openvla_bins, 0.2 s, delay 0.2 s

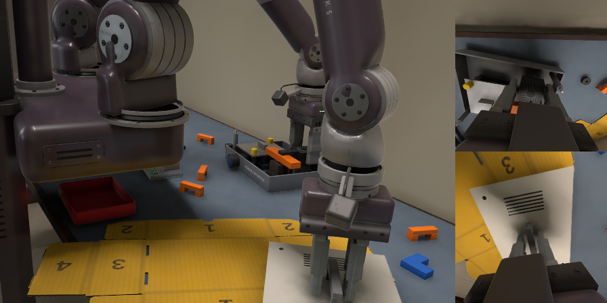R 124 156 532, -6 95 31, 99 10 -12, 28. L 169 5 996, -5 95 31, 42 31 -86, 57. Base. Camera 360, 6 -95 -31

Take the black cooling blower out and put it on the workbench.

128 128 128 128 128 128 75 128 128 128 128 128 128 47 128 128 128
